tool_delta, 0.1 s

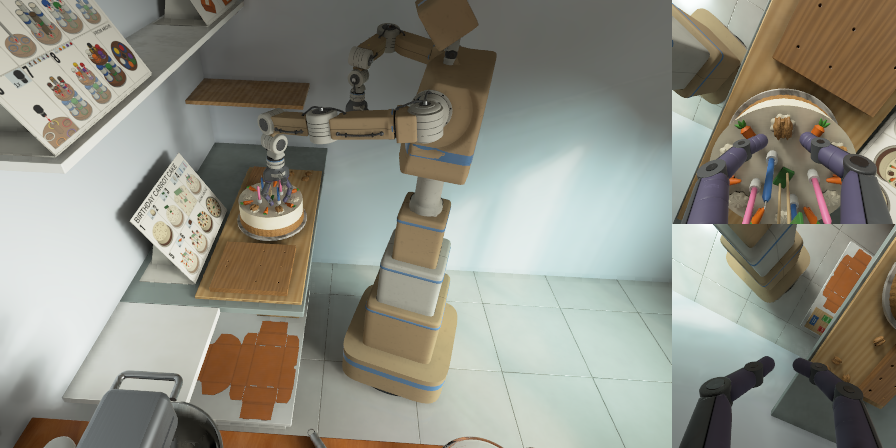R 100 789 1604, 0 100 0, -92 0 -40, 19, tips 0 -18 146, 0 17 146. L -187 886 1247, 0 100 0, -88 0 -47, 34, tips 0 26 146, 0 -26 147. Base. Camera 1893, 2 62 78, 100 -3 0

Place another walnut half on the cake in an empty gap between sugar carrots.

R500500500500500500501i500500500 L502499487500499500500t500500500i500499500
